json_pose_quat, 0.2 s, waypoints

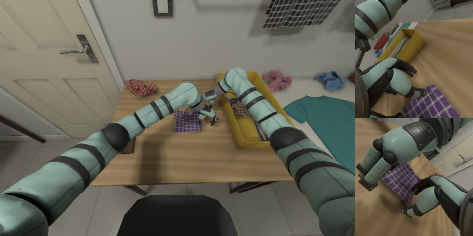R 569 -133 50, 0 0 -100, 4 100 0, 45, tips 13 10 105, 18 68 105, 3 68 105. L 481 -133 52, 1 0 -100, 3 100 0, 45, tips 12 -11 105, 18 -68 105, 3 -68 105. Base. Head 0 46. Camera 144 -1 551, 59 0 -81, 0 -100 0
{"right": {"position": [0.569, -0.133, 0.050], "rotation": [0.002, -0.018, -1.000, 0.001], "gripper": 0.045, "thumb": [0.013, 0.010, 0.105], "index": [0.018, 0.068, 0.105], "middle": [0.003, 0.068, 0.105]}, "left": {"position": [0.481, -0.133, 0.052], "rotation": [0.003, 0.016, 1.000, 0.001], "gripper": 0.045, "thumb": [0.012, -0.011, 0.105], "index": [0.018, -0.068, 0.105], "middle": [0.003, -0.068, 0.105]}, "base": [0.000, 0.000, 0.000], "head": [-0.001, 0.799]}

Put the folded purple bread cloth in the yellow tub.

{"right": {"position": [0.571, -0.134, 0.055]}, "left": {"position": [0.480, -0.123, 0.066], "rotation": [0.002, 0.014, 1.000, 0.001], "thumb": [0.013, -0.011, 0.105], "index": [0.018, -0.067, 0.105]}}
